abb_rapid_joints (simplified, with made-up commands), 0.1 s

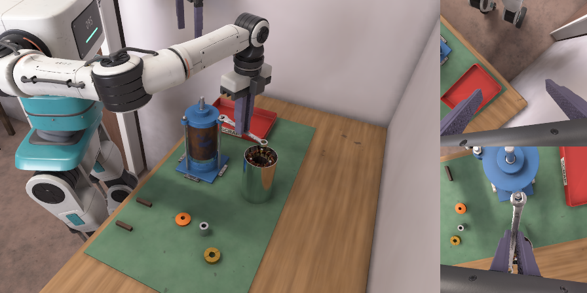R joints 100 29 -93 71 -82 95 -90, 560 -185 225, 0 0 -100, 74 68 -1, 12. L joints 135 57 -116 112 -64 94 -100, 392 274 302, 0 0 -100, -50 87 0, 128. Torso joints 385. Base. Camera 484 -860 737, 2 76 -65, 100 -1 2
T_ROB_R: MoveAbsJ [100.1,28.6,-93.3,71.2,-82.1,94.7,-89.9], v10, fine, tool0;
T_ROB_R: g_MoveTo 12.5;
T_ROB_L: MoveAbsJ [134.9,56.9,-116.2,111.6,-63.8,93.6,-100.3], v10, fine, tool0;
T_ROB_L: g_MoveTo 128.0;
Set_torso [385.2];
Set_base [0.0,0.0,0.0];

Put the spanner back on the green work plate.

T_ROB_R: MoveAbsJ [101.1,28.7,-93.0,68.5,-82.2,95.6,-90.6], v150, fine, tool0;
T_ROB_R: g_MoveTo 0.0;
T_ROB_L: MoveAbsJ [135.0,57.0,-116.1,111.8,-63.8,93.6,-100.2], v10, fine, tool0;
Set_base [-0.1,0.0,0.0];
